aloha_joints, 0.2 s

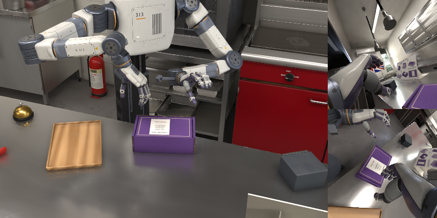R joints 79 62 -72 117 90 -77 -3, 467 -224 206, -12 -21 -97, 54 81 -24, 58, tips 15 11 124, 21 83 125, 4 84 126, -13 84 121, -27 86 109. L joints 34 30 -83 120 -67 -87 98, 501 46 173, 92 -8 -37, -38 -17 -91, 81, tips 15 1 124, 21 -94 125, 4 -94 125, -13 -95 122, -27 -93 108. Torso joints 793. Camera 1658 -684 921, -77 38 -52, 44 90 1
[0.594, 0.520, -1.445, 2.100, -1.165, -1.511, 1.709, 0.84, 0.015, 0.001, 0.124, 0.021, -0.094, 0.125, 0.004, -0.094, 0.125, -0.013, -0.095, 0.122, -0.027, -0.093, 0.108, 1.387, 1.089, -1.262, 2.038, 1.566, -1.336, -0.053, 0.60, 0.015, 0.011, 0.124, 0.021, 0.083, 0.125, 0.004, 0.084, 0.126, -0.013, 0.084, 0.121, -0.027, 0.086, 0.109, 0.793]

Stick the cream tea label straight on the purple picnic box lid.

done
